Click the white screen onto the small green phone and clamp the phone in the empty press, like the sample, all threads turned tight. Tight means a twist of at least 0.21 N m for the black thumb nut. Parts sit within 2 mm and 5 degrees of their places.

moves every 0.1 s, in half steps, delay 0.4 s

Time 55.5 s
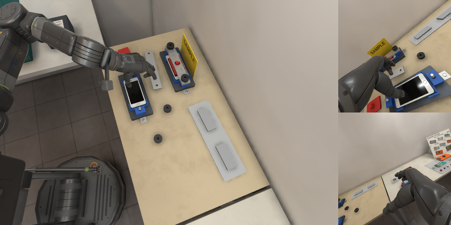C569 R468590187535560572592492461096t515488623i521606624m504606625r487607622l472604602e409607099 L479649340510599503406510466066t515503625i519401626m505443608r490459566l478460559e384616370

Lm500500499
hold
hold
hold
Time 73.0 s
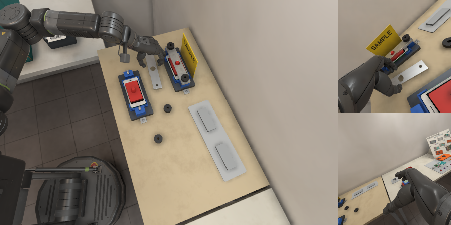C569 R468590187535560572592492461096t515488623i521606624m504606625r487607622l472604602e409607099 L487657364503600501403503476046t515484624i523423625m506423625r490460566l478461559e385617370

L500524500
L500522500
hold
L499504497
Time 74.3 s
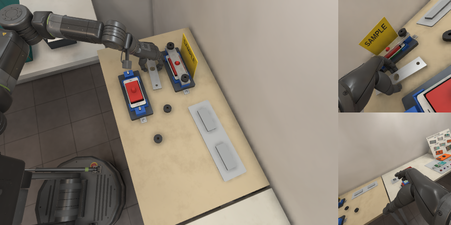C569 R468590187535560572592492461096t515488623i521606624m504606625r487607622l472604602e409607099 L487664364503600501403503476039t514482625i523428626m506428626r490460566l478461559e385618370

Lt501489498i500506499m500506499r500500497l501500498
Lt501486497i499508498m500507498
Lr500500497l501499497
Li499508498m500505499r500500497l501499497
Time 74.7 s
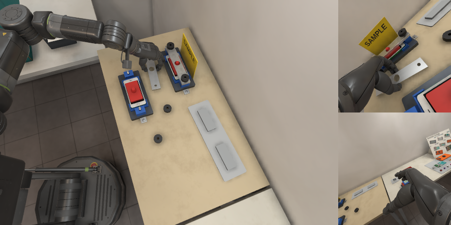C569 R468590187535560572592492461096t515488623i521606624m504606625r487607622l472604602e409607099 L487664364502600501403503476035t514480625i524431626m506428625r490460566l478461559e385618370

hold
Lr500500497l500500498
Lr500500497l500500498
hold
Lr500499497l500499498
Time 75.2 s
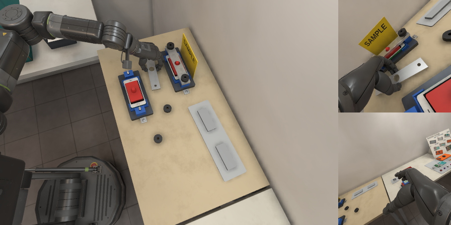C569 R468590187536560572592492461096t515488623i521606624m504606625r487607622l472604602e409607099 L487665364502600501403503476032t514479624i524433626m506432625r490460562l479460556e385618370

L500498500
L500482500
L497458496t502486497r500499499l500499498
L489434478
L475424454501496498500
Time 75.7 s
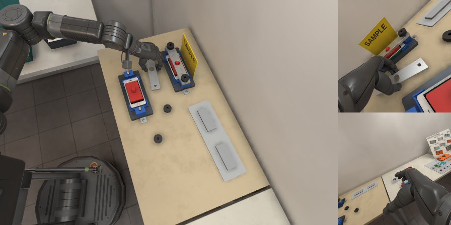C569 R468590187536560572592492461096t515488623i521606624m504606625r487607622l472604602e409607099 L487665364503600501403503476031t514479624i524433626m507432625r490459558l478459553e385618370

L463438431500494500500t502487498r500499499
L455456417500492500500
L451470411500492500500
L451472411500492500500
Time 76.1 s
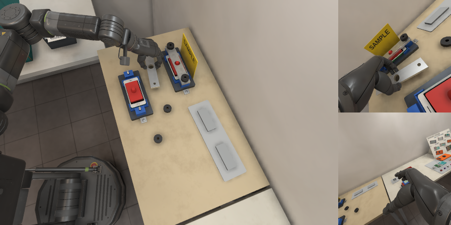C569 R468590187535560572592492461096t515488623i521606624m504606625r487607622l472604602e409607099 L485655360503600501403503475031t514478624i524433626m507432625r490458557l478458551e384616370

L456476418499492502500
L465482432499492502500
L477498455
L487510474
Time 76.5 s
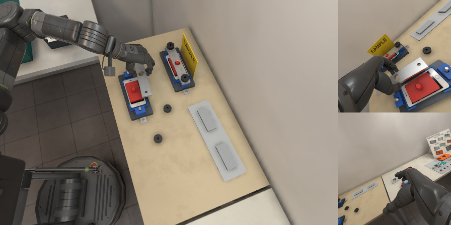C569 R468590187535560572592492461096t515488623i521606624m504606625r487607622l472604602e409607099 L476648344503600501405504470031t515479625i524433626m507432625r490458556l478458551e381615370

L494512490
L497506496
hold
hold
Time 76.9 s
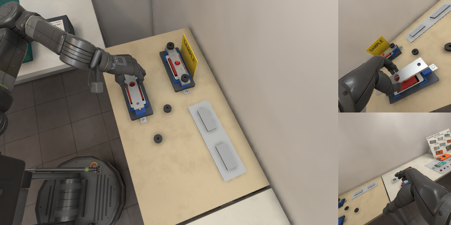C569 R468590187535560572592493461096t515488623i521606624m504606625r487607622l472604602e409607099 L471647334503600501406503467031t515479625i524433626m507432625r490458556l478458551e383616370

hold
L502498501500498500500
L505500503500496500500
L505504503500496500500
L504506500
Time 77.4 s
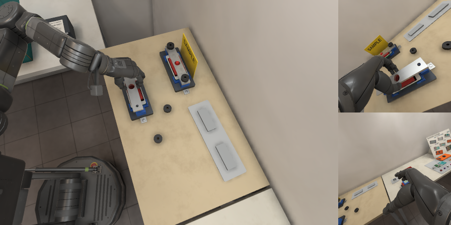C569 R468590187535560572592492461096t515488623i521606624m504606625r487607622l472604602e409607099 L471648334503600501406503467031t515479625i524433626m507432625r490458556l478458551e383616370

L501510498500498500500
L500510500
L498510499
L500510500
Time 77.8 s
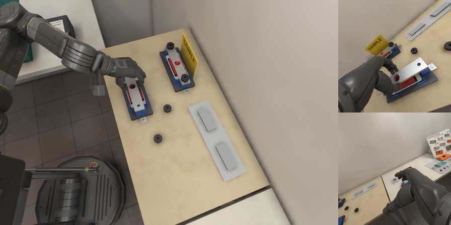C569 R468590187535560572592492461096t515488623i521606624m504606625r487607622l472604602e409607099 L471649334503600501406503465031t515479625i524433626m507432625r490458556l478458551e384616370

L498510499
L500510500
L500510500
L500510500
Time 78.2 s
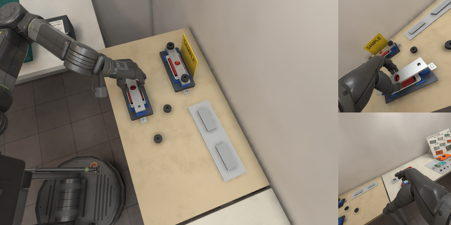C569 R468590187535560572592492461096t515488623i521606624m504606625r487607622l472604602e409607099 L472651334502600501407503464031t515479625i524433626m507432625r490458556l478458551e383616370

L498510499
L499510497
L499508497
hold
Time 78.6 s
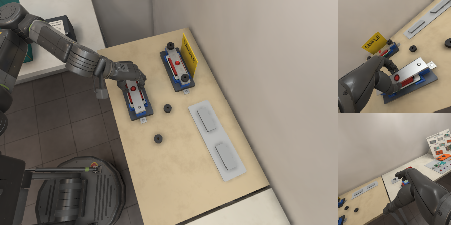C569 R468590187535560572592492461096t515488623i521606624m504606625r487607622l472604602e409607099 L472654334502600501407503464031t515479625i524433626m507432625r490458556l478458551e383616370

hold
hold
L500498500500500500500
hold
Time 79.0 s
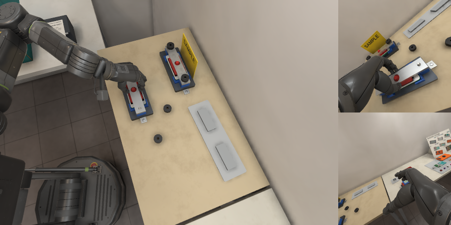C569 R468590187536560572592492461096t515488623i521606624m504606625r487607622l472604602e409607099 L472655334503600501407503464031t514479624i524433626m507432625r490458556l478458551e383616370

hold
hold
L500498500
Lt503487498m500505498r499499500
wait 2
Lt501491499i499506499m499504499
Lt500497500i500502500m500501500
Lt500501500i500499500m500499500
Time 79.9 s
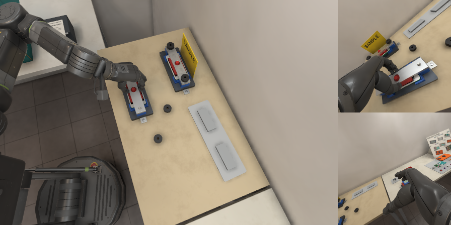C569 R468590187535560572592492461096t515488623i521606624m504606625r487607622l472604602e409607099 L472655334503600501407503464031t515479625i524433626m507432625r490457556l478458551e382616370

Lt500501500i500498500m500498500
Lt500502500i500498500m500498500
Lt500502500i500497500m500497500
Lt500505500i500492500m500494500r500501501l500501501
Lm500494500r500502504l500502504
Lt500502499i500495499m500495500r501503506l501502506
Lr500501504l500500504
Lt500499500r500500502l501500502
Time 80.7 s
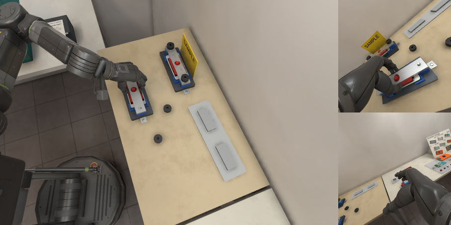C569 R468590187535560572592492461096t515488623i521606624m504606625r487607622l472604602e409607099 L472655334503600501407503464038t515482625i524429626m507428625r489457556l478458551e382616370

Lr500500502l500500502
L501494498t500499500m500501500r500501505l501501504
L502474497t501494499i499503500m500503499r500500503l501501503
L505454487t500498500i500502500m500502500r500500503
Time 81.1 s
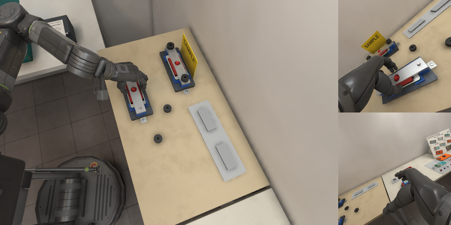C569 R468590187535560572592492461096t515488623i521606624m504606625r487607622l472604602e409607099 L472655334503600501407503464047t515484624i524423625m507423625r490459562l478460556e382616370

L521448459499498502500t500494499i500503500m500503499r500499500
L541458431499496502500t500501500i500499500m500499500r500500501
L566478415501494503500i500499500m500499500
L582496422501494503500
L601506451500492504500
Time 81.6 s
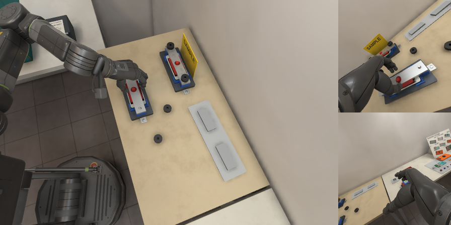C569 R468590187536560572592492461096t515488623i521606624m504606625r487607622l472604602e409607099 L472650333503600501407503464041t515481624i524425625m507425625r490460566l479461559e384616370

L607510484499492502500e593510456
L595526503
L571540508500496500500
L539548508
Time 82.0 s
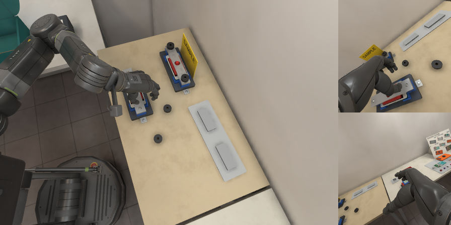C569 R468590187536560572592493461096t515488623i521606624m504606625r487607622l472604602e409607099 L485646318501600501408501461042t515481624i524424625m507424625r490460566l479461559e408621365

L515542506
L499524502
hold
hold
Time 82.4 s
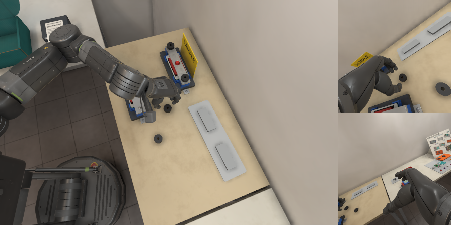C569 R468590187535560572592493461096t515488623i521606624m504606625r487607622l472604602e409607099 L503652318499600500410499457042t515481624i524424625m507424625r490460566l479461559e422624358

hold
L499498502
hold
hold
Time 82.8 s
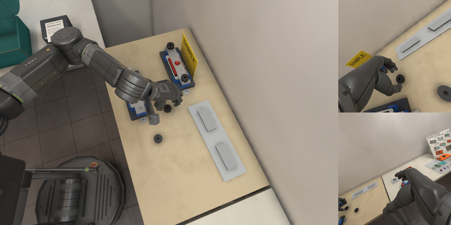C569 R468590187535560572592493461096t515488623i521606624m504606625r487607622l472604602e409607099 L503657318499600500410500457042t515481624i524424625m507424625r490460566l479461559e423626358

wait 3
L497498501
hold
hold
L497500501
L496514500498500499500
L495528502
L496536503
L497532501
L498520499
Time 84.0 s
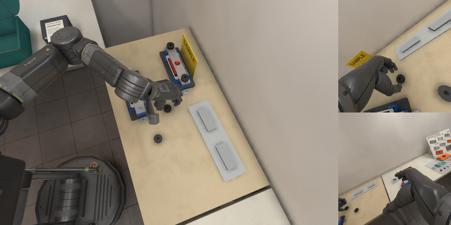C569 R468590187535560572592493461096t515488623i521606624m504606625r487607622l472604602e409607099 L503657318500600500410500457042t515481624i524424625m507424625r490460566l479461559e422626358

hold
hold
Lt500498500i500502500m500502500
Lt500496500i500505500m500505500
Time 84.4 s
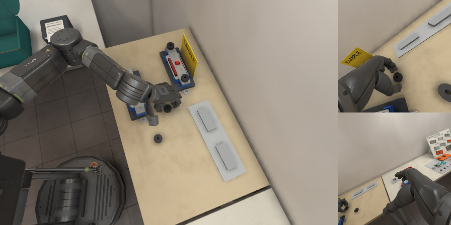C569 R468590187535560572592493461096t515488623i521606624m504606625r487607622l472604602e409607099 L503663319500600500410500457042t515481624i524424625m507424625r490460566l479461559e421628359

hold
Lt500496500i500504500m500504500
Lt500497500i500504500m500504500
Lt500497500i500504500m500504500
Lt500497500i500504500m500504500
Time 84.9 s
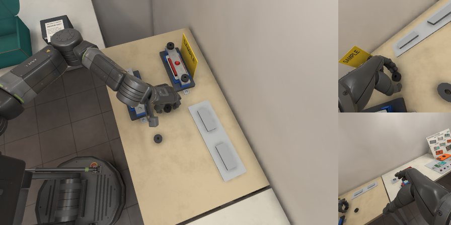C569 R468590187535560572592493461096t515488623i521606624m504606625r487607622l472604602e409607099 L503664318500600500410500457039t515480624i524426625m507426625r490460566l479461559e421629359

Lt500497500i500504500m500504500
Lt499500500i500504500m500505500
Li499500500m499500500
Lt500495499i499501499m500501499r500500499
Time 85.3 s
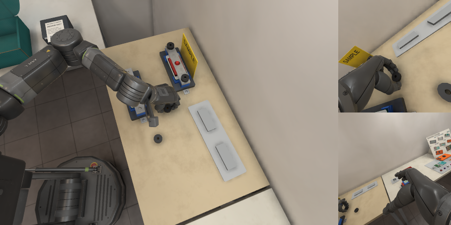C569 R468590187535560572592493461096t515488623i521606624m504606625r487607622l472604602e409607099 L503664318500600500410500457029t515476624i524431625m507431625r490460566l479461559e421629359

Lt501489498i499502499m500502499r500500497l500500498
Lt501488498i500505499m500504499l501500497
Lm500505498r500500497
Lt501490498i500507499m500506498r500500497l501499497
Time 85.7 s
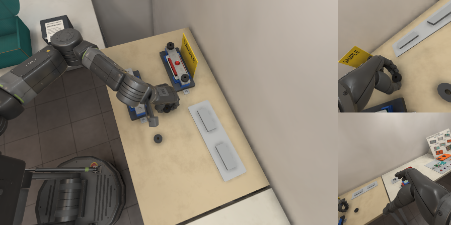C569 R468590187535560572592493461096t515488623i521606624m504606625r487607622l472604602e409607099 L503664318500600500410500457027t515476624i523434625m506434625r490460566l479461559e421629359

Lm500507498r500500497
Lr500500497l500500498
Lt501489497r500500497l500500498
hold
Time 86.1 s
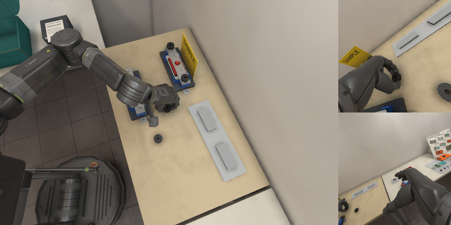C569 R468590187535560572592493461096t515488623i521606624m504606625r487607622l472604602e409607099 L503664318500600500410500457024t515473624i524434625m507434625r490460563l479461557e421629359

Lr500499497l500499498
L497484501
L497462501
L484440512501496498500r499499499l500499499
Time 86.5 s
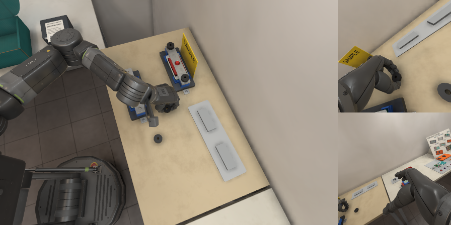C569 R468590187535560572592493461096t515488623i521606624m504606625r487607622l472604602e409607099 L503664318500600500410500457024t515474624i524435625m507434625r490460559l479460553e421629359

L462434531500490500500
L437442554500482500500e446468531
L420460570500478500500t502489498r500499499e424470538
L414474576500476500500e412474538
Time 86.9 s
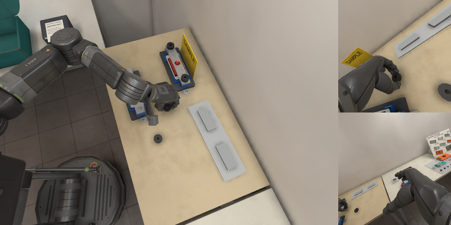C569 R468590187535560572592493461096t515488623i521606624m504606625r487607622l472604602e409607099 L503660319500600500410500457024t515474624i524435625m507434625r490459557l479459552e421628359

L413482577499476502500
L413482577499474502500
L414480576500474500500
L417482570500476500500
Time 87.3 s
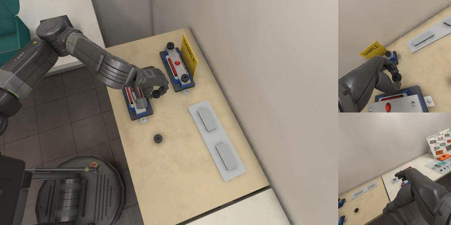C569 R468590187535560572592493461096t515488623i521606624m504606625r487607622l472604602e409607099 L489650331501600500417501445024t516474624i524435625m507435625r490458556l478459551e408622366

L425484564500478500500
L442494550499484502500
L465508531501490503500
L483516514
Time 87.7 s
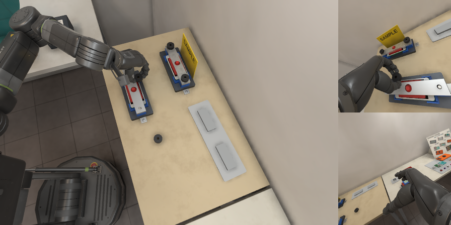C569 R468590187535560572592493461096t515488623i521606624m504606625r487607622l472604602e409607099 L474647344501600500426500433024t516474624i524435625m507435625r490458556l478459551e393618369

L495512504502498501500
hold
hold
hold
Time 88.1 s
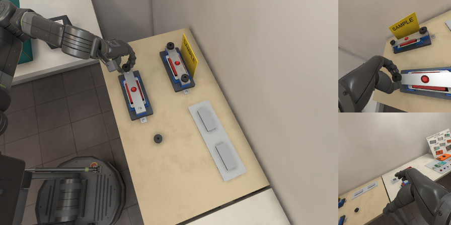C569 R468590187535560572592492461096t515488623i521606624m504606625r487607622l472604602e409607099 L464647353500600500433500426024t516474624i524435625m507435625r490458556l478459551e378614370

hold
hold
hold
L503498499
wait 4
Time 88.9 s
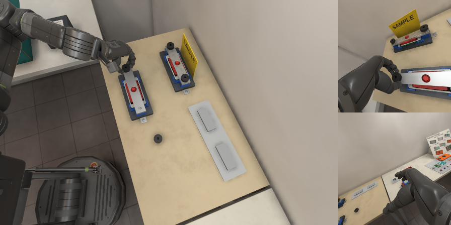C569 R468590187535560572592492461096t515488623i521606624m504606625r487607622l472604602e409607099 L464648353500600500433500425024t516474624i524435625m507435625r490458556l478459551e377614370

L503500499
L503504499
L503506499
L500508500
L500508500
L501508498498500499500
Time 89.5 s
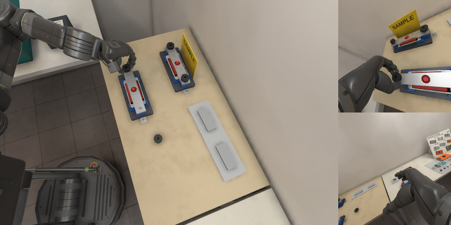C569 R468590187535560572592492461096t515488623i521606624m504606625r487607622l472604602e409607099 L464648353500600500433500425024t516474624i524435625m507435625r490458556l478459551e378614370

L501508498
L500508500
L500506500
hold
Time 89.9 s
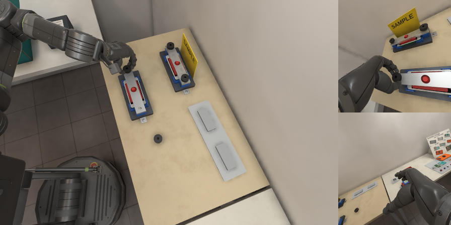C569 R468590187535560572592492461096t515488623i521606624m504606625r487607622l472604602e409607099 L464650353500600500433500425024t516474624i524435625m507435625r490458556l478459551e378614370

L501498498
hold
hold
hold
hold
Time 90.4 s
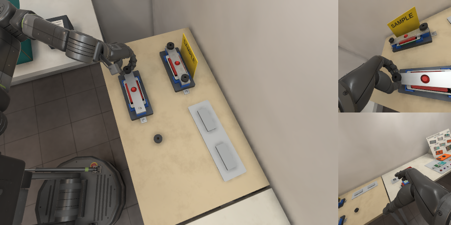C569 R468590187536560572592492461096t515488623i521606624m504606625r487607622l472604602e409607099 L464651353501600499433500425024t516474624i524436625m507435625r490458556l478459551e377614370

hold
L501500498500516500500t502477493i498510497m499510496r500500501
L501502498500530500500t504462483i497518493m499517492l500500501
L499500497501540498500t506454476i496522490m499522489
L501500498501542498500r500499499l501500500
L501500498500542500500t505455476i496523490m498523489l500500499
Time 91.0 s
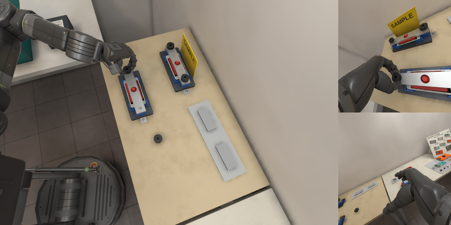C569 R468590187535560572592492461096t515488623i521606624m504606625r487607622l472604602e409607099 L464651353500600499433500426023t516474624i524436625m507435625r490458556l478459551e377614370

L499500497500542500500
L499500497500542500500i498523491
L499500497500538500500t504464485i499517494m495519492
L498500499500526500500t502487497i499506499m498507498
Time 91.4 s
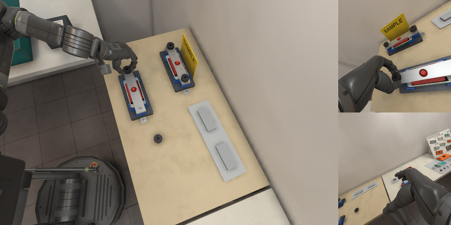C569 R468590187535560572592492461096t515488623i521606624m504606625r487607622l472604602e409607099 L464651353501600500418501443021t516472624i523437625m509435625r490458557l478458552e371612370

Lt501501500i497499500m501500500
Lt501502500i498498500m501499500
Li499498499m501499499
Lt501502499i499498499m501499499
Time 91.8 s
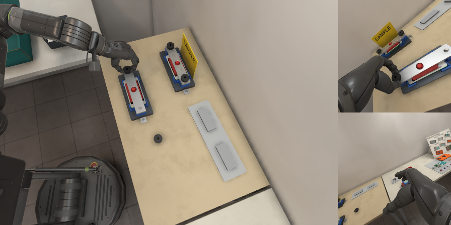C569 R468590187535560572592492461096t515488623i521606624m504606625r487607622l472604602e409607099 L464651353500600500406500467021t515472624i525438625m510435625r490457556l478458551e366610369

Lt501506500i499494500m501496500r500501502l500500501
Lt500510500i500486501m500490500
Lt499510500i501486501m499489500r500502506l501502505
Li501491500m499493500r500501504l501501503
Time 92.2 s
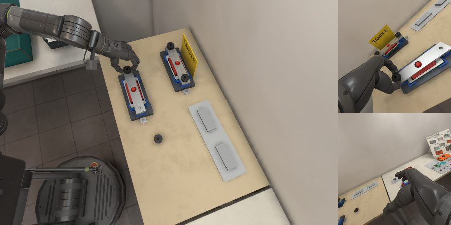C569 R468590187535560572592493461096t515488623i521606624m504606625r487607622l472604602e409607099 L464651353500600500404500472027t515475624i523434625m510432625r490457556l478458551e365610369

Li501497500m497498500l501502505
Lt500501500m497500500r500500502l501501504
L503498499
L515500502t500499500r500500502
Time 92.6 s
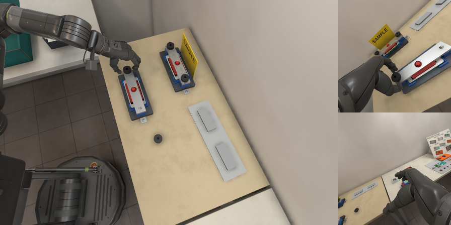C569 R468590187536560572592492461096t515488623i521606624m504606625r487607622l472604602e409607099 L464651353500600500404500472045t516483624i523423626m510422625r490459559l478459553e365610369

L527502508r500500502l500500501
L528502523r500500502l500500501
L522500535r500500502
L527498533
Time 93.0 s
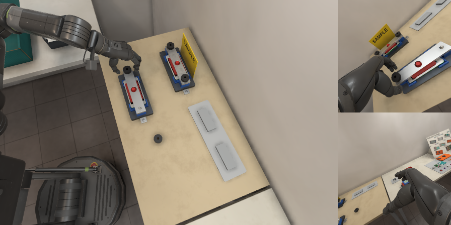C569 R468590187536560572592492461096t515488623i521606624m504606625r487607622l472604602e409607099 L464651353501600500404500472051t515487624i524420625m507420625r490459563l479461558e365610369

L540500522t498492500r500501501
L547500499t500490500
L541500475500500500500t503488501
L523498458t507489501
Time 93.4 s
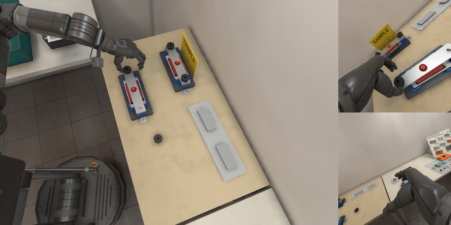C569 R468590187536560572592492461096t515488623i521606624m504606625r487607622l472604602e409607099 L469652358500600499404500472057t516493624i524420625m507420625r490459565l479461560e370612370

L503498449t511493501
L476500457t511500501
L460500473t508505501
L456498501t501506500
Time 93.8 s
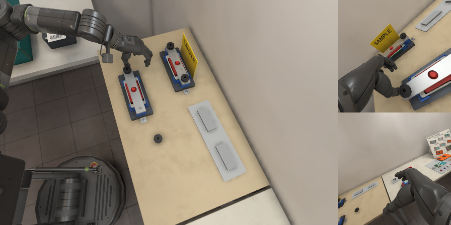C569 R468590188535560572592492461096t515488623i521606624m504606625r487607622l472604602e409607099 L476652358500600499404500472047t507483624i524420625m507420625r490460566l479461560e377614370

L462500522t497508500
L480500539t496507500
L500500546t492506500
L523500540t490501500
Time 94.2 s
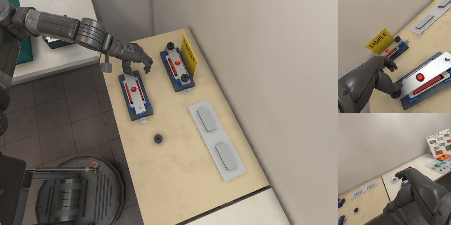C569 R468590187535560572592493461096t515488623i521606624m504606625r487607622l472604602e409607099 L472652351500600500404500472044t520479625i524420625m507420625r490460566l479461560e373613370

L539500524t490495499
L546500500t493490499
L542498478t499488500
L525498459t504489500
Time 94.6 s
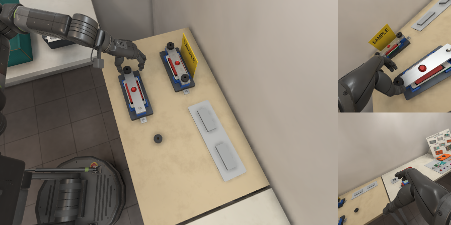C569 R468590187536560572592492461096t515488623i521606624m504606625r487607622l472604602e409607099 L469652357500600499404500472059t520494625i524420625m507420625r490460566l479461560e370611370

L503496449t509491501
L480498454t513498501
L461500471t513506502
L455502498t509511502
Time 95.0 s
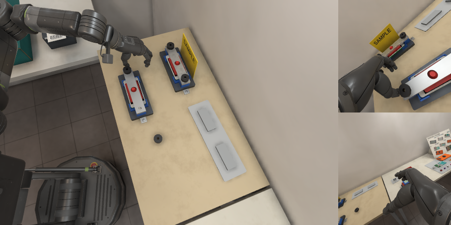C569 R468590188535560572592492461096t515488623i521606624m504606625r487607622l472604602e409607099 L475652359500600499404500472054t504490623i524420625m507420625r490460566l479461560e376614370

L459502521t503512502e455488495
L479500538t498512501
L498500545t494509500
L521500539t492505500
